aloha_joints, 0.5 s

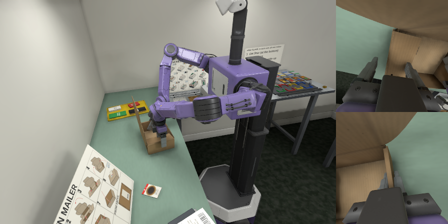R joints 116 24 29 111 -126 -39 118, 543 -153 827, 54 8 -84, 14 -99 0, 15. L joints 103 26 61 98 -59 -74 95, 488 68 879, 1 -6 -100, 15 -99 6, 78. Torso joints 754. Base. Camera 554 898 1555, -12 -85 -51, -98 18 -7
[1.797, 0.462, 1.073, 1.706, -1.025, -1.294, 1.658, 0.83, 2.018, 0.415, 0.513, 1.929, -2.207, -0.681, 2.066, 0.16, 0.754, 0.000, 0.000, 0.000]

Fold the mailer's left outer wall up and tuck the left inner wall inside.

[1.804, 0.427, 1.052, 1.704, -1.064, -1.285, 1.700, 0.83, 1.993, 0.424, 0.523, 1.923, -2.245, -0.696, 2.092, 0.16, 0.753, 0.000, 0.000, 0.000]
